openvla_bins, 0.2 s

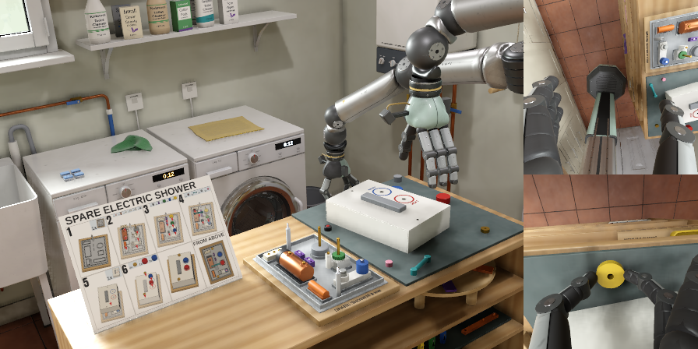R 254 81 2044, 7 92 39, 84 -26 47, 34, tips 0 -27 145, 23 101 131, 0 25 147, -23 102 130. L 322 -19 1204, 7 92 38, -29 -35 89, 126, tips 0 76 145, 23 -74 147, 0 -74 147, -23 -74 147. Base. Camera 903, -6 -92 -38

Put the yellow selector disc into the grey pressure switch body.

128 123 126 128 128 128 36 128 130 128 128 122 132 128 126 128 128 126 130 128 128 128 128 128 128 255 128 128 128 128 128 128 128 128 128 128 128 128 128 128 128
